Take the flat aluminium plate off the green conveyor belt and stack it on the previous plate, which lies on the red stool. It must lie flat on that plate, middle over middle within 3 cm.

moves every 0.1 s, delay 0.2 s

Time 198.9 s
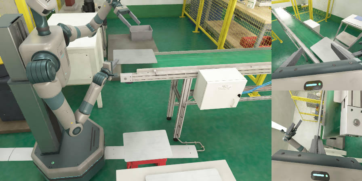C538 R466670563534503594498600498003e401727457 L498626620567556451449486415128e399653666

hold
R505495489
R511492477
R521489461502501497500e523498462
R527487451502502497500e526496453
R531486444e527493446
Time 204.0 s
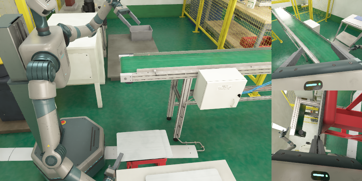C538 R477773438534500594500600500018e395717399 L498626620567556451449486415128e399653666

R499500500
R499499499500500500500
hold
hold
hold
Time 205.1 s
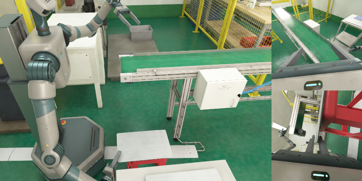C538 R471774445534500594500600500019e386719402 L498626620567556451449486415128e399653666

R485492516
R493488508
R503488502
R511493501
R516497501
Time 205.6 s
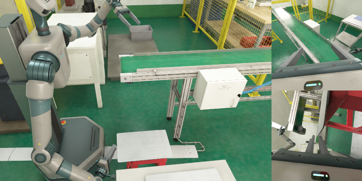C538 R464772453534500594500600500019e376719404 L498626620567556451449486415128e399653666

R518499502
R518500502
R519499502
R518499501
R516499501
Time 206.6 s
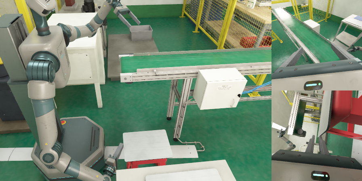C538 R476771455533500594500600500019e387720405 L498626620567556451449486415128e399653666

L499499499
R494497500
R482495499
R471486504500500500540
R466472514500500500540
R466459525500500500540e443493499
R468452532500500499540e444491502
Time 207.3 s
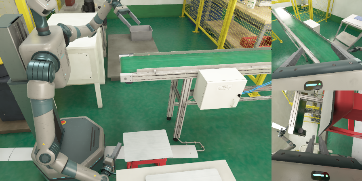C538 R470768455533500594500600500046e376719403 L498626620567556451449486415128e399653666

R473455532501500499540e453491503
R479463526501500499531
R486476517
R493487508
hold
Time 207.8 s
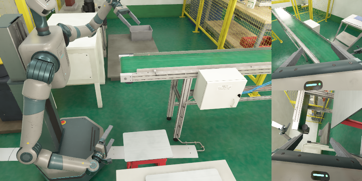C538 R458750468533501594500600499128e357715403 L498626620567555451449486415128e399653666

R499498500501500500500
hold
hold
hold
hold
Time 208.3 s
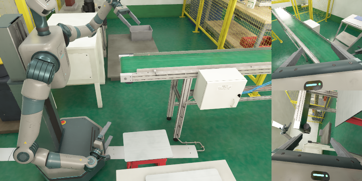C538 R457748469533500594500600500128e357715403 L498626620567556451449486415128e399653666

hold
hold
hold
hold
hold
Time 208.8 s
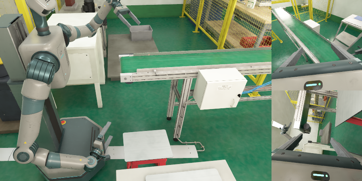C538 R457748469533500594500600500128e357715403 L498626620567556451449486415128e399653666

done
